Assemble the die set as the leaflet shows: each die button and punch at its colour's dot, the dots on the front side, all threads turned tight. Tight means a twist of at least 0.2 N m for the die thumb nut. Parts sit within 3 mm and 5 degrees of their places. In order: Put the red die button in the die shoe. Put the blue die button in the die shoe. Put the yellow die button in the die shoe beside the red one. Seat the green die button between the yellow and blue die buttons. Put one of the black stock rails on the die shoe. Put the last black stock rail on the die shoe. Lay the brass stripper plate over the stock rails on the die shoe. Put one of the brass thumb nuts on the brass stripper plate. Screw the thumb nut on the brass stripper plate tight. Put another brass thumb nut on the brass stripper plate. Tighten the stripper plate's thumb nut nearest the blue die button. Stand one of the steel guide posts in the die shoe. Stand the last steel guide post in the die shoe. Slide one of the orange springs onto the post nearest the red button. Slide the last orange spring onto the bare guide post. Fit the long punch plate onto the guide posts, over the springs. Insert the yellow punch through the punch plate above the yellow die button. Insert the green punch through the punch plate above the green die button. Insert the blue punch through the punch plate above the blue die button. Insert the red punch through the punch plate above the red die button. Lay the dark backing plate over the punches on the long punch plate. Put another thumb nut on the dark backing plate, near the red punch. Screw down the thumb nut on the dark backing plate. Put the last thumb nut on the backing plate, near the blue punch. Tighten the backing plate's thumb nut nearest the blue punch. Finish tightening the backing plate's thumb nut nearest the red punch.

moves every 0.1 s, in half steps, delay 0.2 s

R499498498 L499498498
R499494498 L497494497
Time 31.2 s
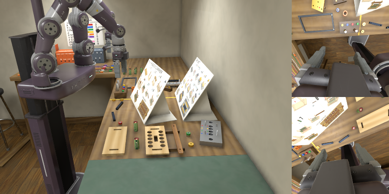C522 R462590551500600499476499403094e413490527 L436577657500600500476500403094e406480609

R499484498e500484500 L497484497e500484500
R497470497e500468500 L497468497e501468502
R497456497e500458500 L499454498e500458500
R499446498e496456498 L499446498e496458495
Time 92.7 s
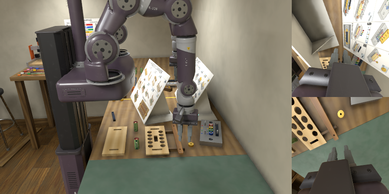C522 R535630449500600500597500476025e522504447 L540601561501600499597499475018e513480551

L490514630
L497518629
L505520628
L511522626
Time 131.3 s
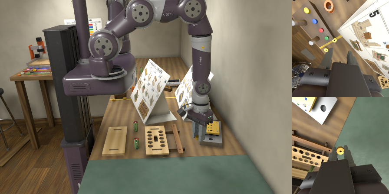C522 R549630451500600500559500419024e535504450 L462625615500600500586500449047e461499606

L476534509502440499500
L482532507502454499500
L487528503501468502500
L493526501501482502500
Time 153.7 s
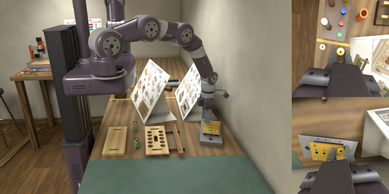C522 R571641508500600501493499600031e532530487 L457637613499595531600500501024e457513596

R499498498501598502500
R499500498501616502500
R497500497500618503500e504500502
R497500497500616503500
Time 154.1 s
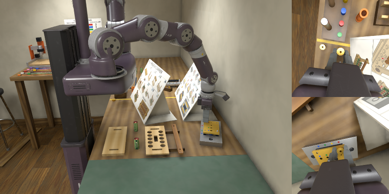C522 R571641508500600501548499588023e532530487 L457637613499595531600500501024e457513596

R497500497500616500500
R497500497500616500500
R497500497500618503500
R497498497500618503500
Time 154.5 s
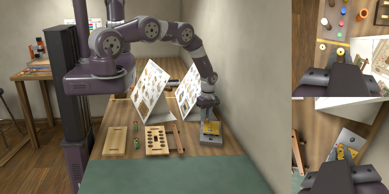C522 R571642508501600501598499520023e533529488 L457637613499595531600500501024e457513596

R497498497501618502500
R497498497501618502500
R497498497501618502500
R499498498500616503500
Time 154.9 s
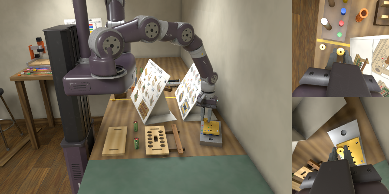C522 R571642508500600501578500437023e533529487 L457637613499595531600501501024e457513596

R499498498500616503500
R499498498500618500500
R499498498500618500500
R497498497501618502500
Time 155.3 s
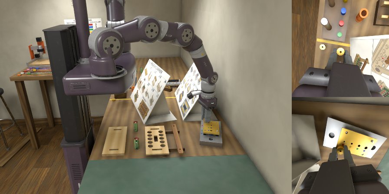C522 R571642508500600500503500400023e533530488 L457637613499595531600500501024e457513596

R497498497501608502508
R497498497500570500500
R499498498
hold
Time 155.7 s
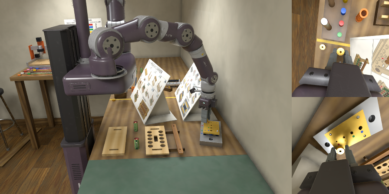C522 R571642508500600500438500422031e533530487 L457637613499595531600501501024e457513596

R499498498500492500500
R499498498502452499500
R499498498502408499500
R499498498500386500500
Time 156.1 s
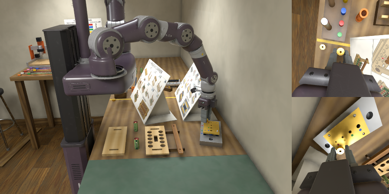C522 R571642508500600501446501416031e533530487 L457637613499595531600500501024e457513596

R497500497499382498500
R497500497500384497500
R499498498500382500500
R499498498500382500500
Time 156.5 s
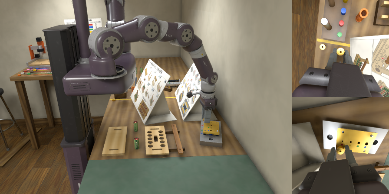C522 R571642508500600501517501401031e533530487 L457637613499595531600500501024e457513596

R499498498500382497500
R497498497500384497500
R497498497499382498500
R499498498499382498500
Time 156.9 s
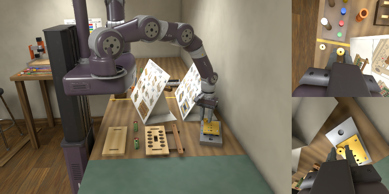C522 R571642508500600501591500459031e533530487 L457637613499595531600500501024e457513596

R499498498499382498500
R499498498502382499500
R499498498502384499500
R499498498500382497500e503498503
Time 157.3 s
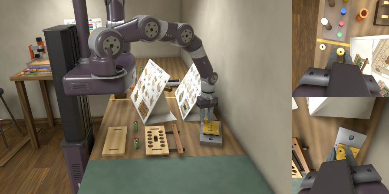C522 R571642508500600501590500544031e532530487 L457637613499595531600500501024e457513596

R499498498499382498500
R497498497499382498500
R499498498502390499500
R499498498502430499500
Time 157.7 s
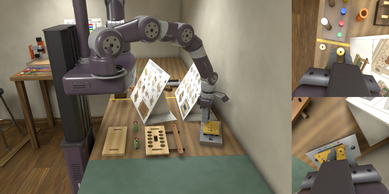C522 R571642508500600500524500597031e533530488 L457637613499595531600500501024e457513596

hold
hold
hold
R499498498500548500490
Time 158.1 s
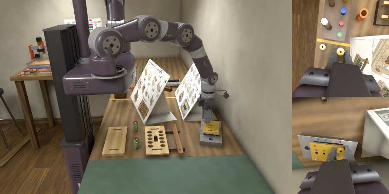C522 R571642508500600501493499600031e533530487 L457637613499595531600500501024e457513596

R499498498500596500500
R499498498501616502500
R497498497501618502500
R497498497501618502500
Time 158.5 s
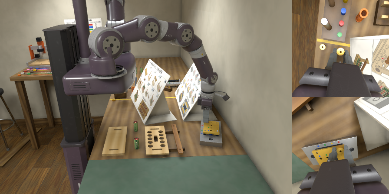C522 R571642508500600501548499588024e533530487 L457637613499595531600500501024e457513596

R497498497500618503496
R497498497500618503500
R499498498498618501500
R499498498500616500500
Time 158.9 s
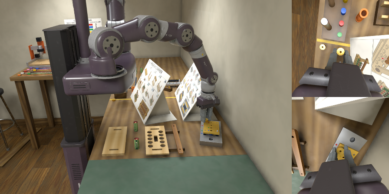C522 R571642508500600501598500519024e533530487 L457637613499595531600500501024e457513596

R499498498501618502500
R499498498501618502500
R499498498501618502500
R499498498501618502500
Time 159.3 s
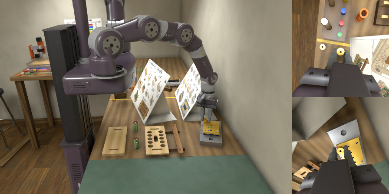C522 R571642508500600500578500438024e533530487 L457637613499595531600500501024e457513596

R499498498501616502500
R499498498501618502500
R499498498501618502500
R499498498501616502500
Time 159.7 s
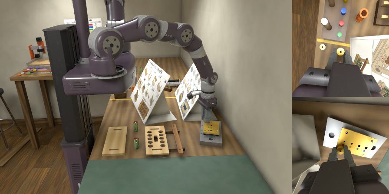C522 R571642508500600500502500400024e533530487 L457637613499595531600500501024e457513596

R499498498500610500510
R497498497500568500507
R497498497500526500500
hold
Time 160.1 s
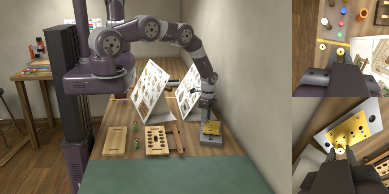C522 R571642508500600500438500422032e533530487 L457637613499595531600500501024e457513596

R499498498502492499500
R499500498502450499500
R499498498500406500500
R499498498499386498500
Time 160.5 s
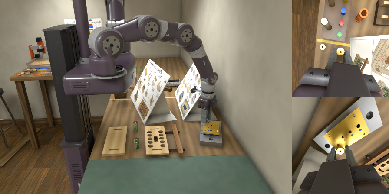C522 R571642508500600501439501421031e533530487 L457637613499595531600500501024e457513596

R499498498500384497500
R497498497500382500500
R497498497500382500500
R499498498500384497500
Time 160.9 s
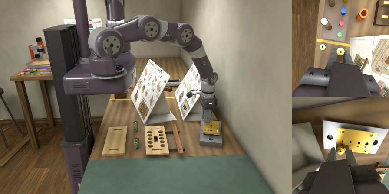C522 R571642508500600501528501404031e532530487 L457637613499595531600500501024e457513596

R499498498500384497500e504496505 Le499500498
R499498498499384498500
R497500497499382498500
R499500498499382498500
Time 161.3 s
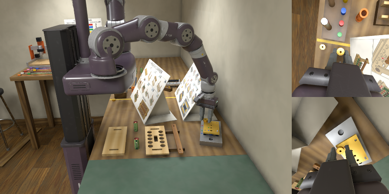C522 R571642508500600501591500459031e533530488 L457637613499595531600500501024e457513596

R499498498500382500500
R499498498502382499500
R497498497500384497500
R497498497500382497500
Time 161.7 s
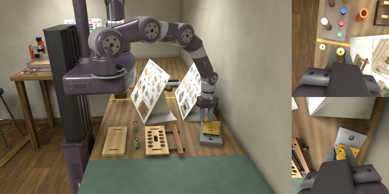C522 R571642508500600501590500544031e533530487 L457637613499595531600500501024e457513596

R499498498499382498500
R499498498499384498500
R499498498502392499500
R499498498502430499500
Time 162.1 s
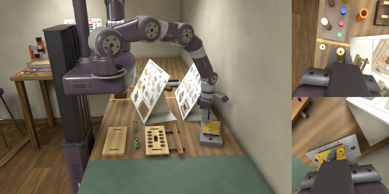C522 R571642508500600500524500597031e533530488 L457637613499595531600500501024e457513596

hold
R499498498500496500500
hold
hold
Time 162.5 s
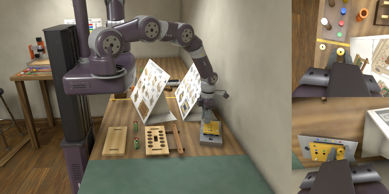C522 R571642508500600501493499600031e533530487 L457637613499595531600500501024e457513596

R499498498500550500489
R499498498500598500500
R497498497501616502500
R497498497501618502500
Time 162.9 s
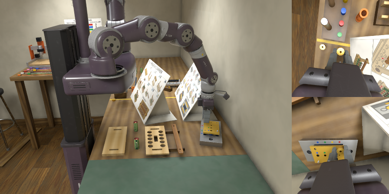C522 R571642508500600500517499599024e533530488 L457637613499595531600500501024e457513596

R497498497501616502500
R497498497498618501500
R497498497500618503500
R499498498501616502500
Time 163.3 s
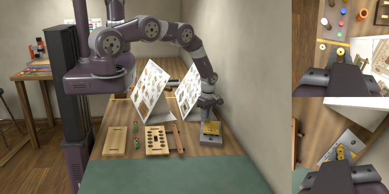C522 R571642508500600501591499540023e533530487 L457637613499595531600500501024e457513596

R499498498500618500500
R499498498498618501500
R499498498501616502500
R499498498501616502500
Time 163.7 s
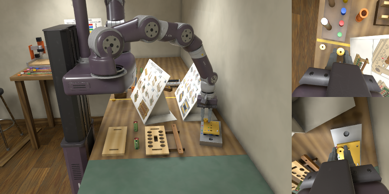C522 R571642508500600500590500456023e533530488 L457637613499595531600500501024e457513596

R499498498501618502500
R499498498501618502500
R499498498501618502500
R499498498501618502500
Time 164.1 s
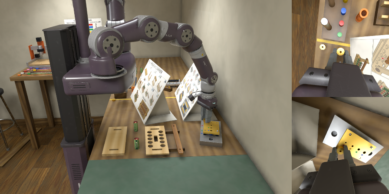C522 R571642508500600500524500403023e533530487 L457637613499595531600500501024e457513596

R499498498500618500500
R499498498500608500508
R497498497501570502500
hold
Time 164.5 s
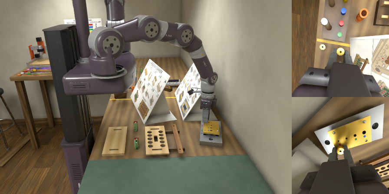C522 R571642508500600500451500413023e533530488 L457637613499595531600500501024e457513596

hold
R499498498502492499500
R499498498500452497500
R499498498499408498500
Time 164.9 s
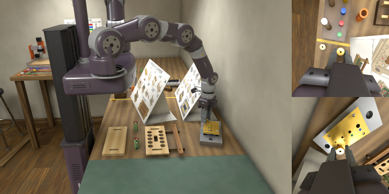C522 R571642508500600501435501424031e533530487 L457637613499595531600500501024e457513596

R499498498499386498500
R499498498500382500500
R499498498500382500500
R497500497502384499500
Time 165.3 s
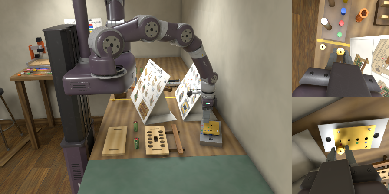C522 R571642508500600500496500400031e532530487 L457637613499595531600500501024e457513596

R497500497500384497500
R499498498499384498500e504496505 Le499500498
R497498500499382498500
R499498498500382500500
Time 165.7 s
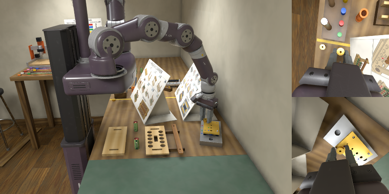C522 R571642508500600501580500440031e533530488 L457637613499595531600500501024e457513595

R499498498502382499500
R497498497500384497500
R497498497500382497500
R499498498499384498500
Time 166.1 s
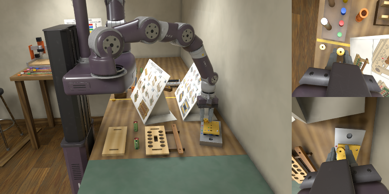C522 R571642508500600501597500524031e533530488 L457637613499595531600501501024e457513595

R499498498499382498500
R499498498502382499500
R499498498502382499500
R497498497500392497500
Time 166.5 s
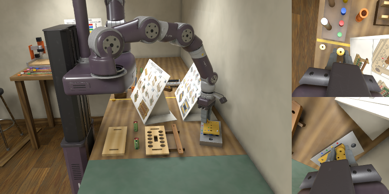C522 R571642508500600501544499590031e533530488 L457637613499595531600500501024e457513595

R497498497499430498500
hold
hold
hold
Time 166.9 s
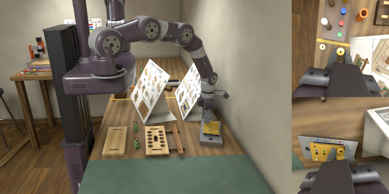C522 R571642508500600500493500600031e533530488 L457637613499595531600500501024e457513595

R499498498503548500490
R499498498501596502500
R499498498500616500500
R499498498500618500500
